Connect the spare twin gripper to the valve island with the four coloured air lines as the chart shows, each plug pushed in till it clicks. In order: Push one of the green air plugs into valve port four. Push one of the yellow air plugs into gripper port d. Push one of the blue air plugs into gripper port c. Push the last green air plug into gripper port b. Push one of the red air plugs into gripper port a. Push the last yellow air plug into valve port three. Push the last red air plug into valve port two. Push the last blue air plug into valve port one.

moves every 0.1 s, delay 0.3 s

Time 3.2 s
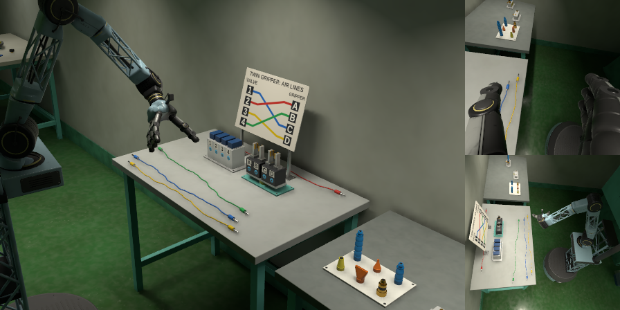C525 R442697715543560432422487439152t500408676i530590678m500590678r470590678e348572714

hold
Ri500503499r500503499
Ri500513494r500513494
Ri500520490r500520490
Ri500528483r500528483
Ri500522485r500522485
Ri500512491r500512491
Ri500506495r500506495
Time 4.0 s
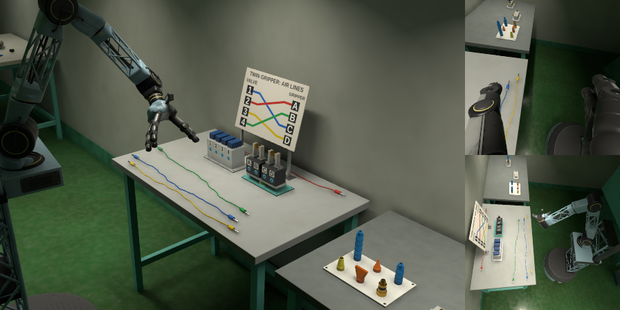C525 R442697715543560432422487439152t500408676i530605671m500590678r470605671e348572714

Ri500503497r500503497
hold
R500498500i500503498r500503498
R500494500i500504496r500504496e500494500
R500488500i500503497r500503497e501488500
R500482500e501481500
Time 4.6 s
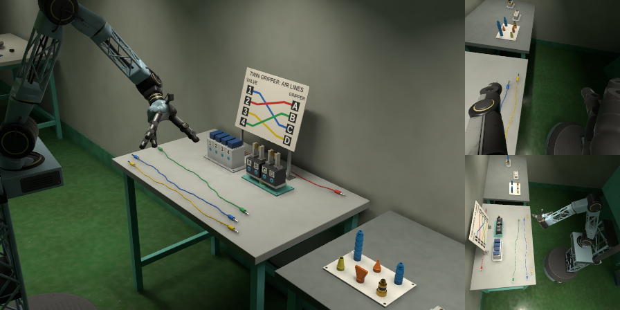C525 R442697715543560432422487439152t500407676i530622660m500590678r470622660e348572714

R500478500e499478500
R500473500e496476499
R500473500e496477499
R500476500e498478499
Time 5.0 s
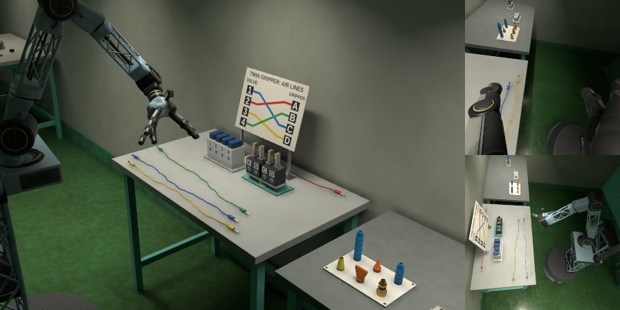C525 R442692715543560432422487439152t500407676i530625657m500590678r470625657e348568714

R500480500e501479500
R500480500e501479500
R500479500e500478500
R500479500e500478500
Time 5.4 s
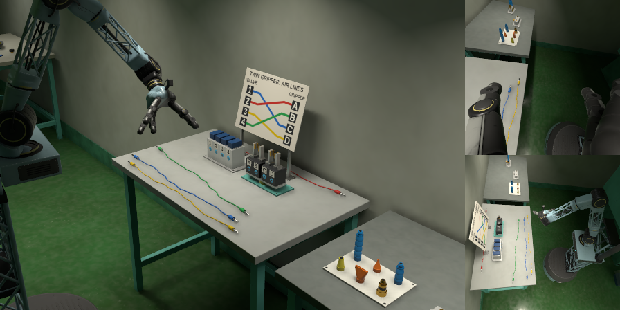C525 R442682715543560432422487439152t500407676i530625656m500590678r470625656e347558713

R500478500e500478500
R500478500e500478500
R500478499e500478500
R500479499e500478500
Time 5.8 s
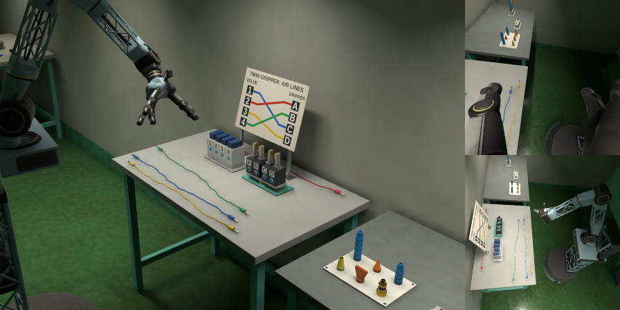C525 R442673715543560432422487439152t500407676i530625656m500590678r470625656e347550713

R500479500e501479500
R500479500e500479500
R500479500e500479500
R500478500e500479500
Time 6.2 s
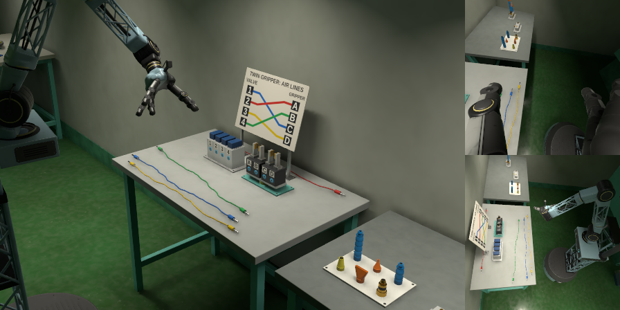C525 R442664715543560432422487439152t500407676i530625656m500590678r470625656e347541713

R500479500e500478500
R500482500e503479501
R500487500e505483502
Re503490501
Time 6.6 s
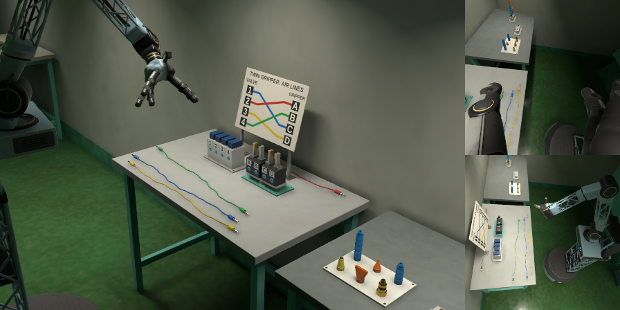C525 R442655715543560432422487439152t500407676i530625656m500590678r470625656e347532713

hold
hold
hold
hold
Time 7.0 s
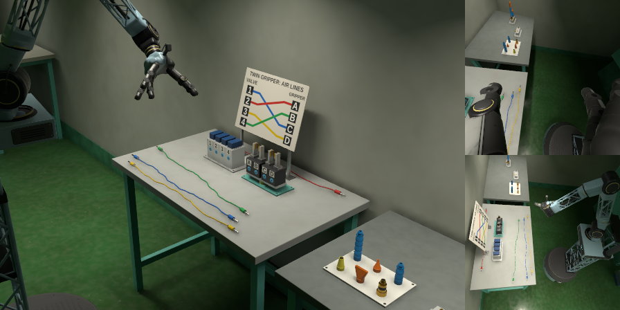C525 R442650715543560432422487439152t500407676i530625656m500590678r470625656e348525714

R500499500
B505500500
B515500500
B530500500
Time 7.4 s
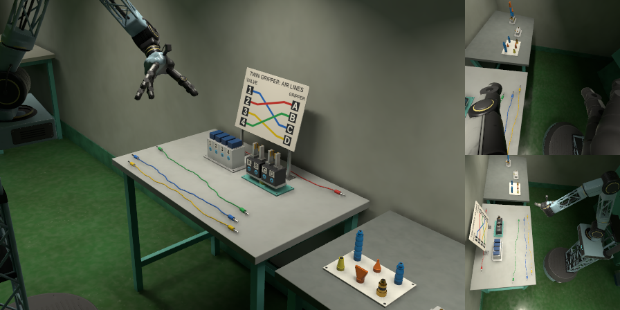C525 R442650715543560432422487439152t500407676i530625656m500590678r470625656e348525714

B543500500
B553500501
B560500501
B564500501
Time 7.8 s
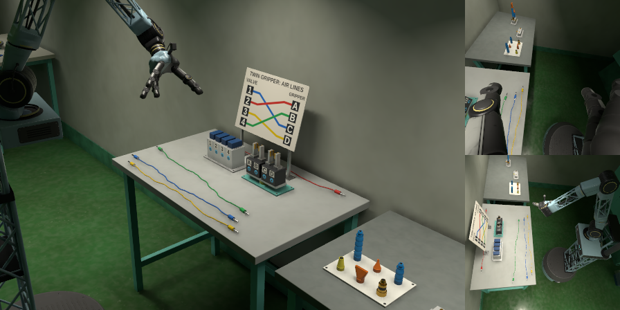C525 R449649719543560432422487439152t500407676i530625656m500590678r470625656e353525717

B564500500
B560500500
B553500500
B542500501
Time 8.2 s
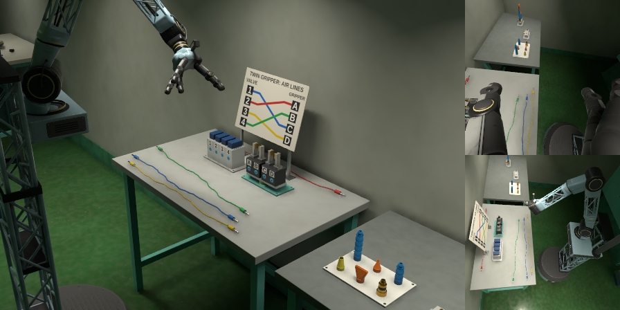C525 R470650733543560432422487439152t500407676i530625656m500590678r470625656e373525730

B529500501
B515500500
hold
hold
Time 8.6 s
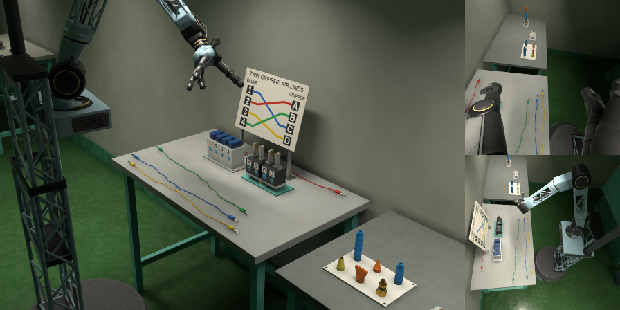C525 R487650744543560432422487439152t500407676i530625656m500590678r470625656e391525741

hold
hold
hold
hold
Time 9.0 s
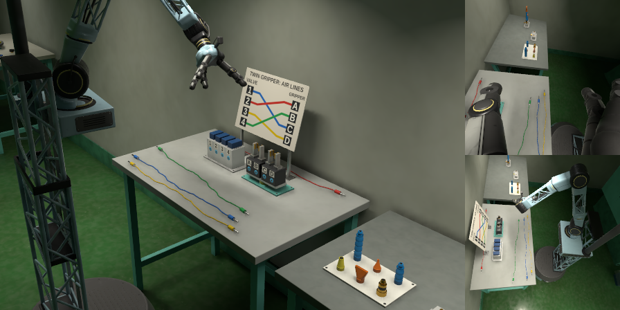C525 R489650744543560432422487439152t500407676i530625656m500590678r470625656e395525744

hold
hold
R501501502501500499500t500501500m500499500
R501503504503501498500t500504500m500496500
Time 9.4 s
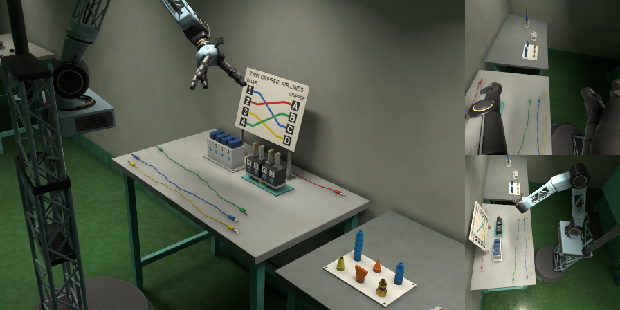C525 R489650745543560432422487439152t500407676i530625656m500590678r470625656e395525743

R502507508505502497500t500508500m500492500
R503511512507503495500t500510500m500490500
R504516517509504494500t500511500m500490500
R504519522511505493500t500509499m500490499
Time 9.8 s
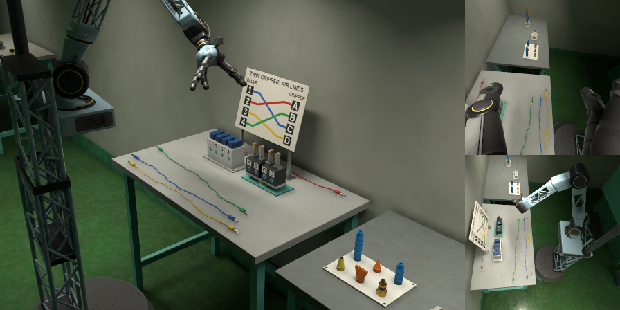C525 R489651746543561434421490440152t500410676i530625656m500587678r470625656e395525744

R503522525514506492500t500507499m500490499
R502524528515506491500t500506499m500490499
R501524528516507491500t500506500m500490500
R501525529516508492500t500507500m500489500
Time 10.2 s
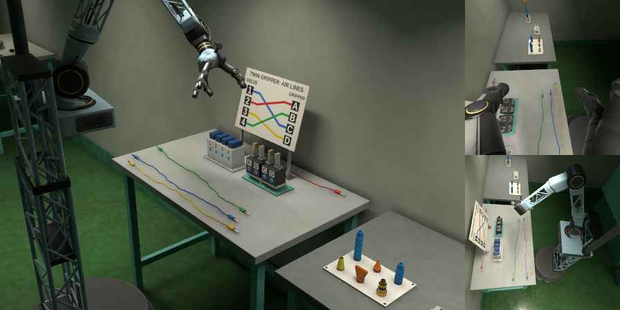C525 R491658753545565439417506445128t500423676i530625656m500574678r470625656e398527746

R501524529516508493500t500508500m500488500
R500524530516508494500t500509500m500488500
R498524530517509494500t500509500m500488500
R497524530517509495500t500509500m500489497
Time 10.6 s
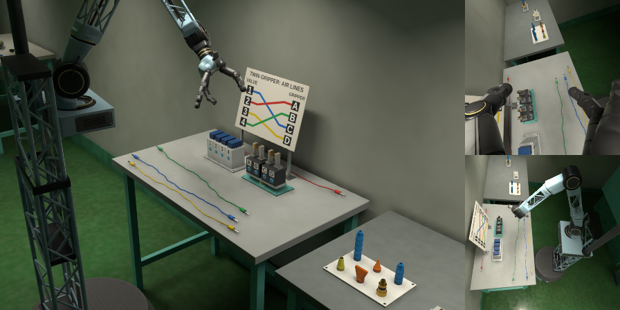C525 R492668766548572449413528458109t500429676i530625656m500561678r470625656e403530749

R496523529516509495500t500509500m500489491
R496523529516510496500t500509500m500489487
R494523530516510497500t500509500m500490486e512509506
R493523530516511497500t500509499m500490491
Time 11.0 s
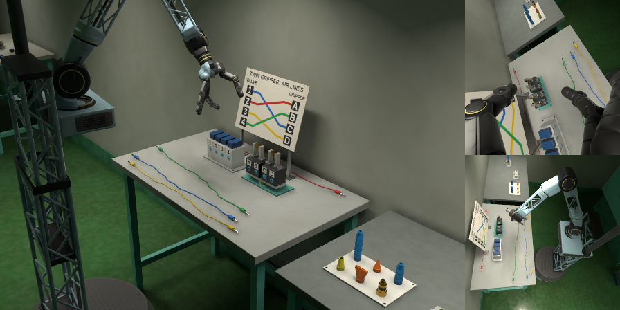C525 R491678778548578460412543478084t500439676i530625656m500546676r470625656e407533753

R493522529516511498500t500510494m500490495
R492522529516511498500t500511490m500497499
R491522528515511499500t500511485m500497499
R489522528515512500500t500511487m500497500
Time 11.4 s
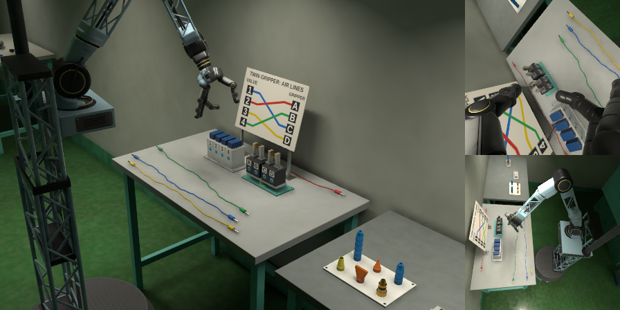C525 R489688791547583471413550503061t500449676i530625656m500532661r470625656e412537757

R489521528515512500500t500510491m500497500
R488521529515512500500t500508496
R487520529515512501500t500502502
R487520528514513502500t500498503i500497503m500492497r500497503
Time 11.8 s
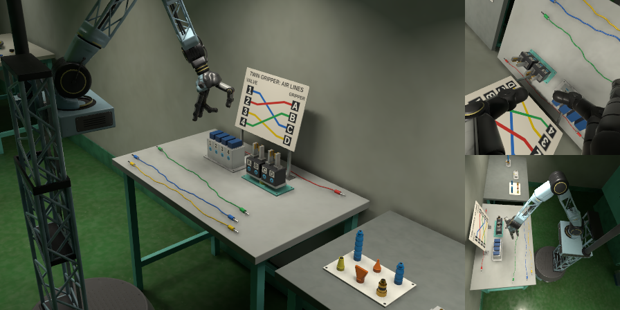C525 R485697803544588481417548528041t500464660i530625656m500528660r470625656e416541762

R486520527514513503500t500503500i500500501m500500499r500500501e509510509
R485520527514513503500m500501500e508510509
R484519526514513504500
R483519526513513504500m500502501
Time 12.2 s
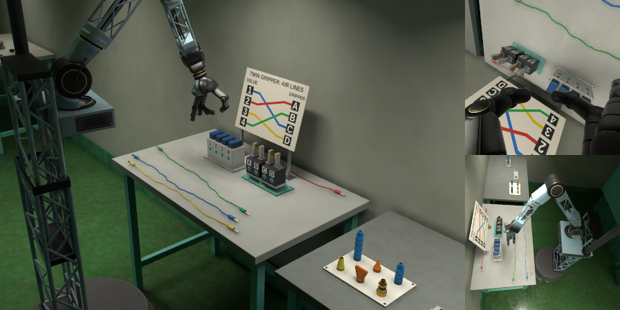C525 R480706815540591491424539552033t500467660i530624657m500523659r470624657e418545767

R483518526513514505500
R482519526512514505500
R482517525512514505500
R481517524512514506500
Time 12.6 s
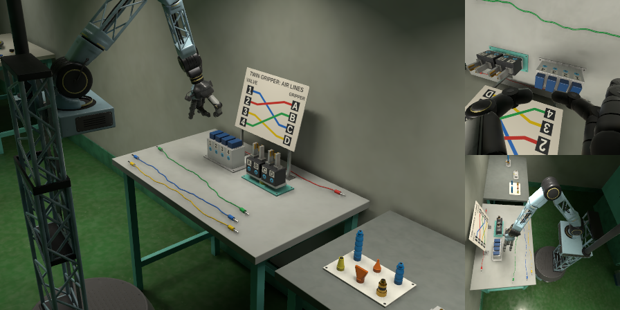C525 R473714827535594502435523572032t500471658i530624658m500526660r470624658e421549772

R481517524511514507500
R481517523511514507500e502511514
R480517523510514507500e500510516
R478516522510515508500
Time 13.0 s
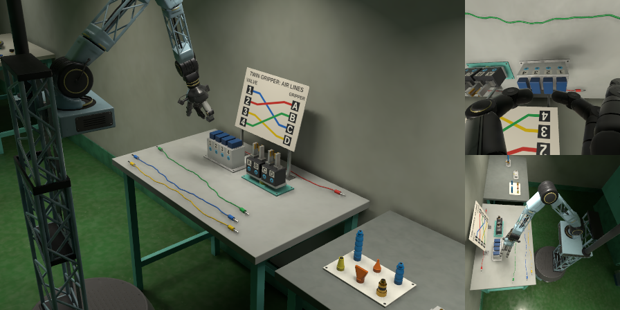C525 R465722838529595511451505587032t500471658i530624658m500526660r470624658e421553779

R478515522510515509500
R479515520509514509500
R481513518508513508500
R482511516506512507500
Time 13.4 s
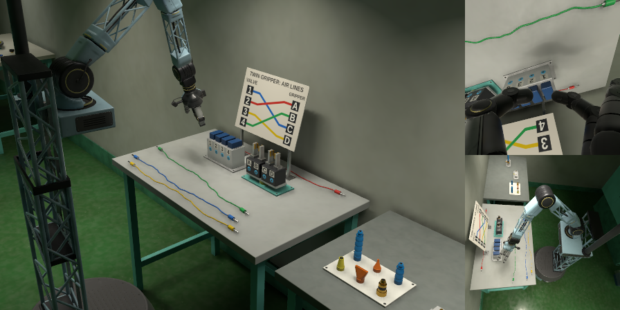C525 R456729847522596519471487595032t500471658i530624658m500526660r470624658e421558786

R480511516506511508500
R480512516506513509500
R479513518507514510500
R477513519507514510500
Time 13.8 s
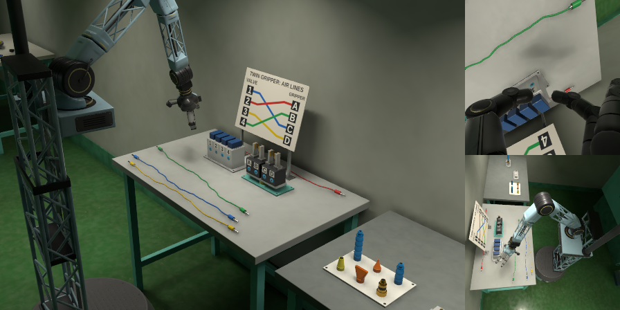C525 R448734855515595526491475596032t500471658i530624658m500526660r470624658e416561797

R475513518506514511500
R476512516505514511500
R477512514505515512500
R474512515505514512500
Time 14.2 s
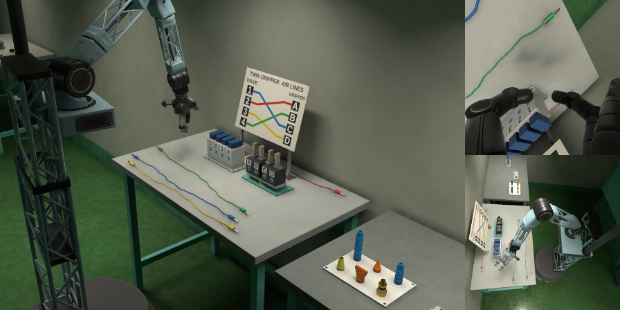C525 R439740863507594533514467593032t500471658i530624658m500526660r470624658e412565805

R474512515504514513500
R475512513504514513500
R476511512503514513500
R474510512503514513500
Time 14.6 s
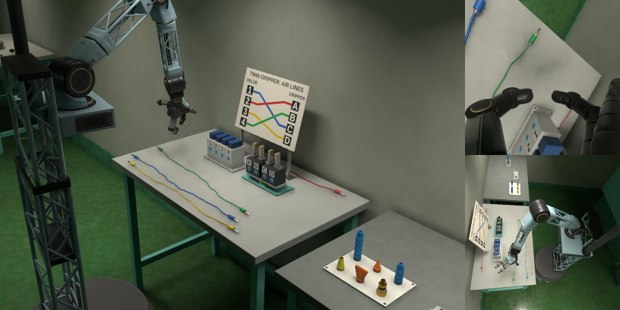C525 R428745870499592538539465585032t500471658i530624658m500526660r470624658e416570807

R474510512502514514500
R475511511502513514500
R478514510502512513500
R479519509501510511500
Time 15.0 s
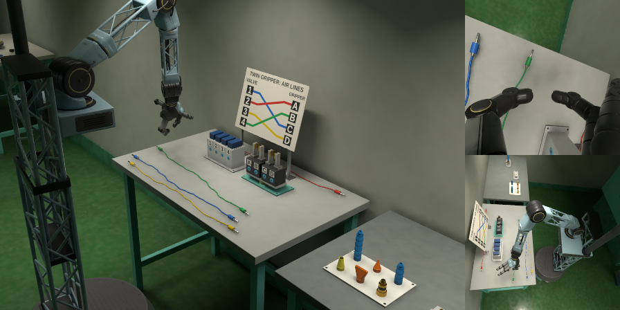C525 R417749875490590543562472574032t500471658i530624658m500526660r470624658e422577806

R482524507500508509500
R487527504500507507500
R492528502501505505500
R495527501501502503500
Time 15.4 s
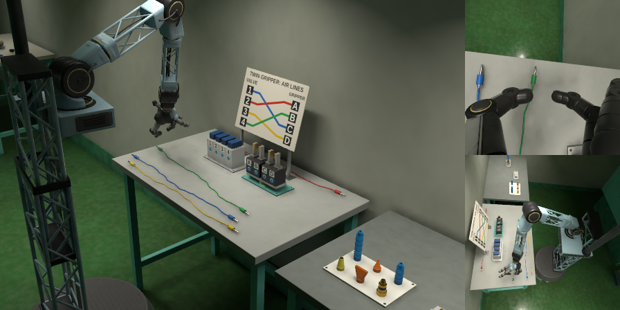C525 R408756879482587546577483562032t500471658i530624658m500526660r470624658e429586806

R497524499e501522510
R500518499e498514509
R500511500500501500500
hold
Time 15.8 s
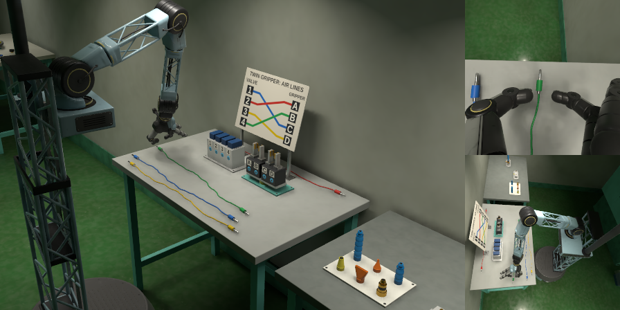C525 R405767880479586547581488557032t500471658i530624658m500526660r470624658e433598809

R500501499
hold
hold
hold
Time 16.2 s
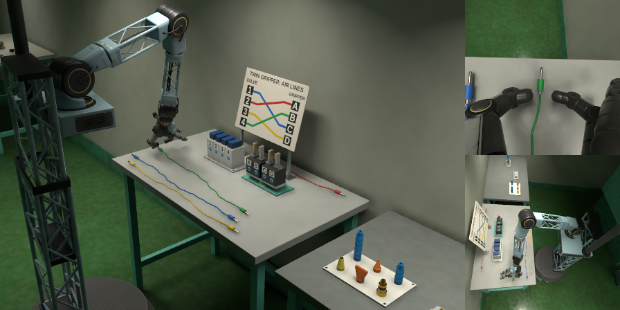C525 R405771880479586547582488557032t500471658i530624658m500526660r470624658e432603812

Rt500501500m500499500
R500500500t500504500m500496500
R500502501t500502499i500500499m500496499r500500499
R499504501t500500501i500501499m500499500r500501499
R498505501t500502500m500499500
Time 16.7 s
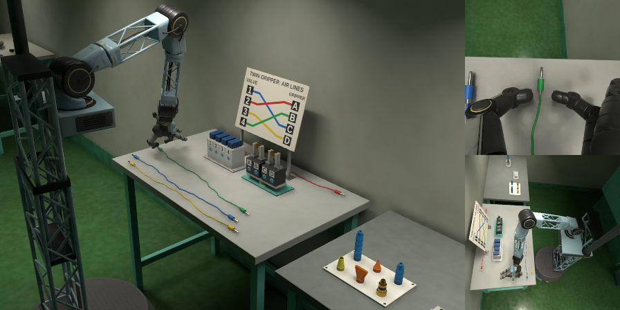C525 R405771880480586547582488557032t500471658i530624658m500526660r470624658e432602812

R499505501500501500500t500503499i500502498m500494498r500502498
R499505501t500500499i500503497m500500501r500503497
R499506500t500501500m500499500
R499506500i500505496m500502501r500505496
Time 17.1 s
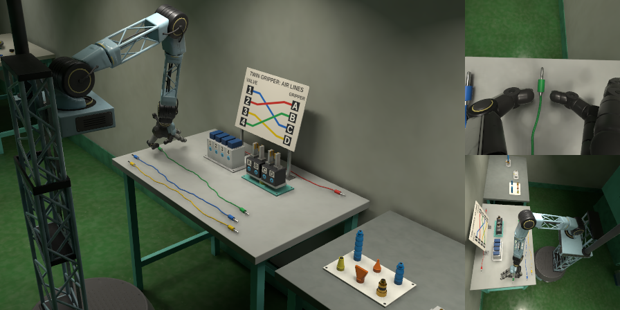C525 R404773880480586547582488557026t500474658i530622660m500523660r470622660e432604813

R500506500
R500506500
R500506499t500501500i500501499r500501499
R500505500
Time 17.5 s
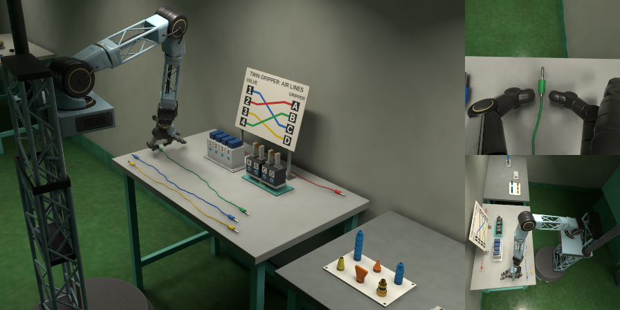C525 R404775881480586548582488556024t500475658i530623659m500522660r470623659e431606814

R500505500
R500506500
R500506500
R500506500
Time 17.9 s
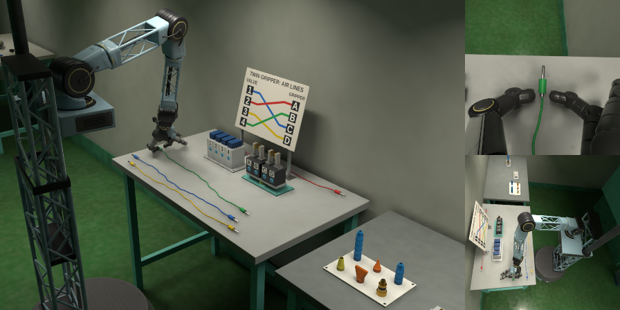C525 R404778881480586548582488556023t500476658i530625657m500522660r470625657e431608815

R500506500
R500506499
R501499500
R501499500
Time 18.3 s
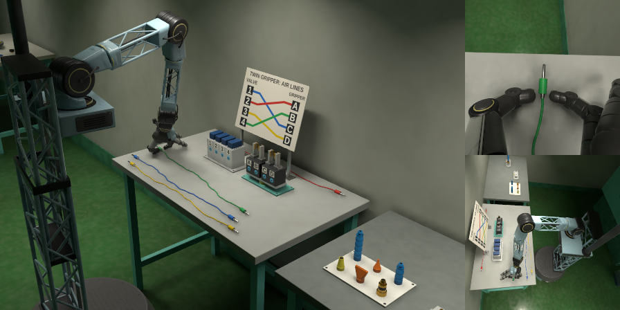C525 R404780881480586548582488556023t500476657i530625657m500522660r470625657e431610816

hold
hold
Rt500499501
hold
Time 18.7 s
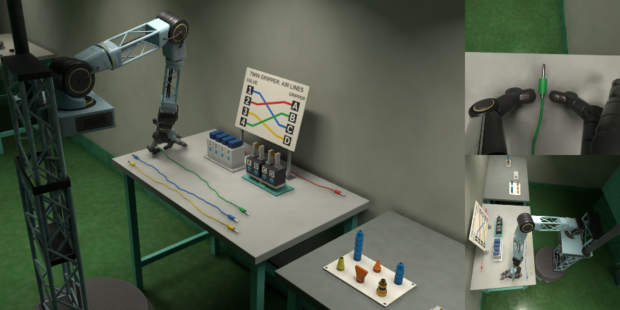C525 R404780881480586547582488556023t500476657i530625657m500522660r470625657e431610816

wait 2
R500499500t500502500m500498500
Rt500504500m500495500
Rt500505500
Rm500495500
Rt500503500m500495500
Rt500503500m500495500
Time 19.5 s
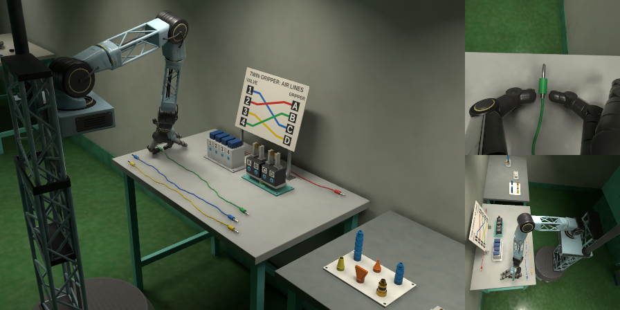C525 R404780881480586548582488556020t500478658i530625657m500520660r470625657e431610816

Rt500503500m500495500
Rt500504500m500495500
Rt500502498i500498501m500496497r500498501
Rt500506496i500495505m500489493r500495505
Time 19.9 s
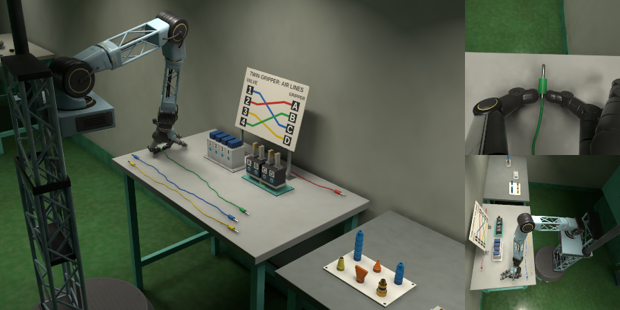C525 R404780881480586548582488556010t500482658i530625657m500514660r470625657e431610816

R500501500t500510493i500493506m500482488r500493506
Rt500511493i500492506r500492506
Rt500512493i500492506m500481489r500492506
Ri500492506r500492506
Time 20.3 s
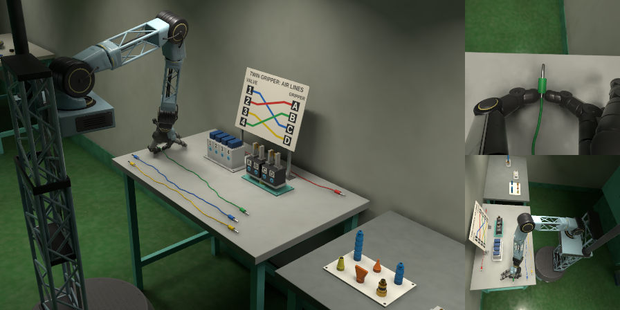C525 R404780881480586548582488556008t500482658i530623658m500513660r470623658e431610816

Ri500492505r500492505
Ri500492505r500492505
Ri500492505r500492505
R499500499i500492505r500492505
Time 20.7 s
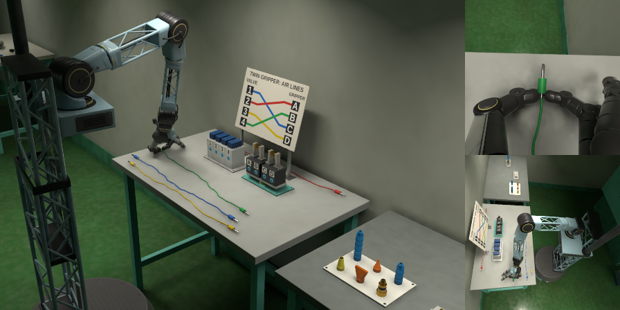C525 R404780881480586548582488556008t500482658i530614666m500513660r470615665e431610816

R500497499500501501500i500492505r500492505
R502493497501502500500
R506488492501505500500i500496502r500492505
R511483486501508499500r500492505
